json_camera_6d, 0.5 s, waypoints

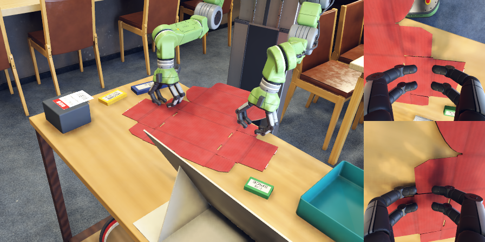R -58 -60 1285, 1 92 39, 85 20 -49, 26, tips 19 -21 131, 18 21 131, -18 21 131, -18 -21 130. L 229 27 1102, -23 83 50, 82 45 -36, 26, tips 19 21 131, 18 -21 130, -18 -21 130, -18 21 131. Base. Camera 672, 4 -83 -56
{"right": {"position": [-0.058, -0.060, 1.285], "rotation": [0.526, -0.336, 0.781, 0.850, 0.200, -0.487], "gripper": 0.026, "thumb": [0.019, -0.021, 0.131], "index": [0.018, 0.021, 0.131], "middle": [-0.018, 0.021, 0.131], "ring": [-0.018, -0.021, 0.130]}, "left": {"position": [0.229, 0.027, 1.102], "rotation": [0.524, -0.326, 0.787, 0.819, 0.447, -0.360], "gripper": 0.026, "thumb": [0.019, 0.021, 0.131], "index": [0.018, -0.021, 0.130], "middle": [-0.018, -0.021, 0.130], "ring": [-0.018, 0.021, 0.131]}, "base": [0.000, 0.000, 0.000]}

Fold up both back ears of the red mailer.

{"right": {"position": [-0.058, -0.059, 1.285], "rotation": [0.526, -0.334, 0.782, 0.850, 0.199, -0.487], "gripper": 0.027, "thumb": [0.019, -0.021, 0.131], "index": [0.018, 0.021, 0.131], "middle": [-0.018, 0.021, 0.131], "ring": [-0.018, -0.021, 0.130]}, "left": {"position": [0.240, 0.034, 1.127], "rotation": [0.522, -0.338, 0.783, 0.823, 0.441, -0.358], "gripper": 0.026, "thumb": [0.019, 0.021, 0.131], "index": [0.018, -0.021, 0.130], "middle": [-0.018, -0.021, 0.131], "ring": [-0.018, 0.021, 0.131]}, "base": [0.000, 0.000, 0.000]}
